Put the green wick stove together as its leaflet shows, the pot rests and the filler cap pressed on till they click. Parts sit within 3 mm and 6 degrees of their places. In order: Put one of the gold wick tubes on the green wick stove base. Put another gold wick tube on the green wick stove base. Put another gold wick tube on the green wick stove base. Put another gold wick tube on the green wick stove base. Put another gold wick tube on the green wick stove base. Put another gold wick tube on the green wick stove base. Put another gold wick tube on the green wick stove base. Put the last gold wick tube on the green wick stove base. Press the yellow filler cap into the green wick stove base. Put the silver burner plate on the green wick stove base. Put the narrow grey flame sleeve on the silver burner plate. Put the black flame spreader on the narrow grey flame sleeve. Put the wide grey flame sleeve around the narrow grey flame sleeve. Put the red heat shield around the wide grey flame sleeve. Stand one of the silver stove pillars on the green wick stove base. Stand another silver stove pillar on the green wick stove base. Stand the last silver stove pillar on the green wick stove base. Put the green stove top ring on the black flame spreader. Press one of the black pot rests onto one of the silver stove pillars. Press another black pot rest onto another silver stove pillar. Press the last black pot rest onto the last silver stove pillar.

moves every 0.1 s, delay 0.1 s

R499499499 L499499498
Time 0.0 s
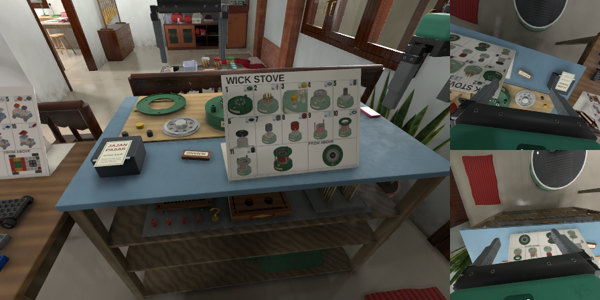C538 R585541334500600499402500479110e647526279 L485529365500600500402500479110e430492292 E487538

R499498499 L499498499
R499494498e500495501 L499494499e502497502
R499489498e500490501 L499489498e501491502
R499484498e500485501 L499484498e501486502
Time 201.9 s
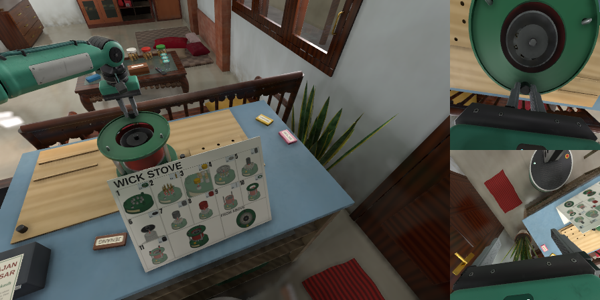C547 R607538313500600499400500501110e655524245 L419612399500600501405500468021e377547315 E500547

hold
hold
L499498499
L499491499
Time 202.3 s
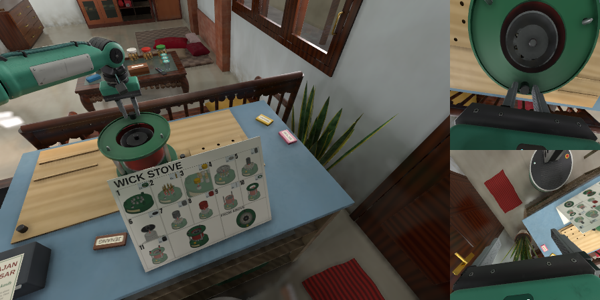C547 R607538313500600499400500501110e655524245 L419613399500600501405500468030e377547315 E500547

L498482498
L494478493
L488479487
L477487477e479493481
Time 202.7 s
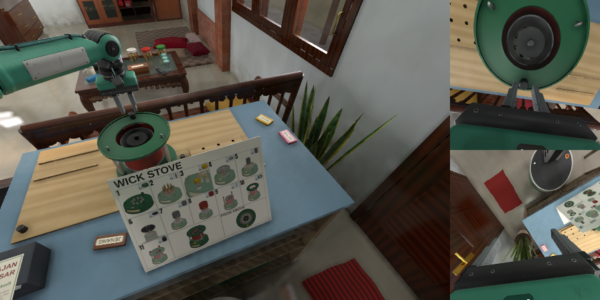C547 R607538313500600499400500501110e655524245 L417606397500600501405500468030e374544312 E500547

L468498468500500500505e471497473
L463506462
L461512460
L462516461
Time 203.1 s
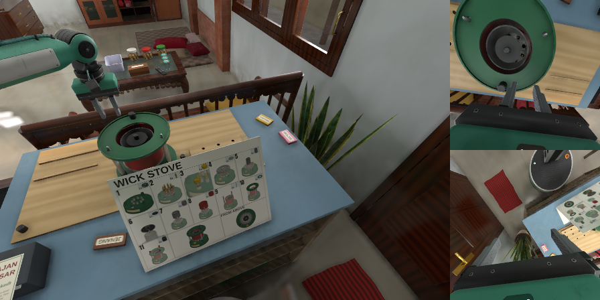C547 R607538313500600499400500501110e655524246 L404606384499600501405500468035e360544298 E500547

L463518462
L463520462
L463521462e478509462
L463522462
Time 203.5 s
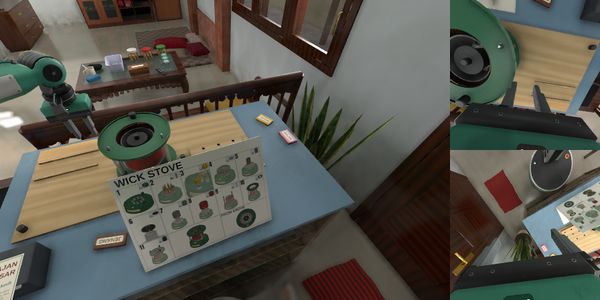C547 R607538313500600499400500501110e656524246 L385615366500600501405500468035e348549280 E500547

L464522463
L465524463
L465525463
L465526463
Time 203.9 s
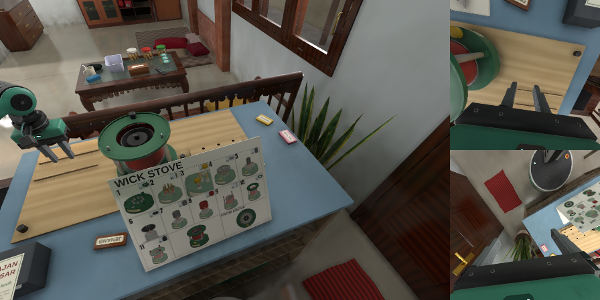C547 R607538313500600499400500501110e656524246 L370626351500600501405500468035e341555263 E500547

L465526464
L466526465
L467528465
L467529465
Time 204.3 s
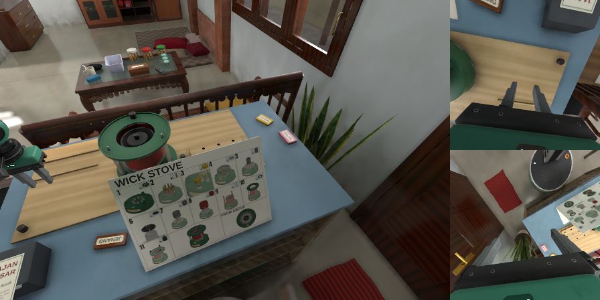C547 R607538313500600499400500501110e656524246 L355638336500600501405500468035e338559247 E500547

L467530466
L470530469
L473528472
L480523478
